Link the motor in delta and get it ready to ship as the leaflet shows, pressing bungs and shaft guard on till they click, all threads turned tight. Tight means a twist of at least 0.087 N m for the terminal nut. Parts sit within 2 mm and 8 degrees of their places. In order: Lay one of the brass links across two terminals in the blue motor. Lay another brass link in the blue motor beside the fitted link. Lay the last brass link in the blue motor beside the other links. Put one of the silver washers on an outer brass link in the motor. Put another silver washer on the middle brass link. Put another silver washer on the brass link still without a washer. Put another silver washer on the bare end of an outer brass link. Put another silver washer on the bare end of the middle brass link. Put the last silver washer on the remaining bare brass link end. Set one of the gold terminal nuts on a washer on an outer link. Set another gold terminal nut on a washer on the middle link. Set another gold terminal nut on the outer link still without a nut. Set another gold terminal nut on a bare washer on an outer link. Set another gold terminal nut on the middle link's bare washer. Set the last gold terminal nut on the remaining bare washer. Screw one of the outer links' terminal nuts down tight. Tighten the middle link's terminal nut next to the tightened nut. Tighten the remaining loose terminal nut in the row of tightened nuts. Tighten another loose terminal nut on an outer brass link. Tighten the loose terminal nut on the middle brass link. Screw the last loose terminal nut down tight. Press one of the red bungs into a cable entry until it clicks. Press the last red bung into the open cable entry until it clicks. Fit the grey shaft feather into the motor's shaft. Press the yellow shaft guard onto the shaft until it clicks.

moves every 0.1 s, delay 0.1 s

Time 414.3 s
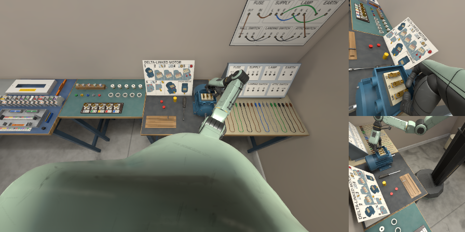C562 R570681396502600497439504579004t519540629i528572631m508553587r486550577e545634305

Rt493506499i505494499
Rt499506499i501494499
Rt504506499i498494499
Rt506506499i496494499
Rt505503499i497497499
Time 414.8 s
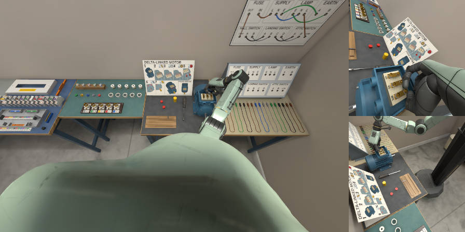C562 R570681396502600497439504579000t513548628i533563630m508553587r486550577e545634305

Ri497497499
Rt506502498i497497498
Rt507502498i497498498
Rt508502498i496498498
Ri496497498
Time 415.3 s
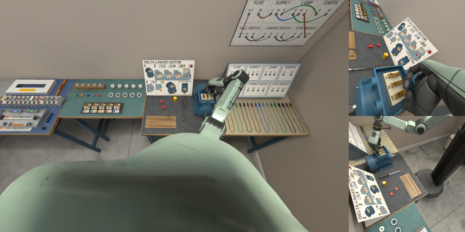C562 R570681396502600497439504579000t516545629i530565631m508553587r486550577e545634305

Rt507504498i496497498
hold
Rt505504498
Rt503499499i499502499
Rt502496499i499505499
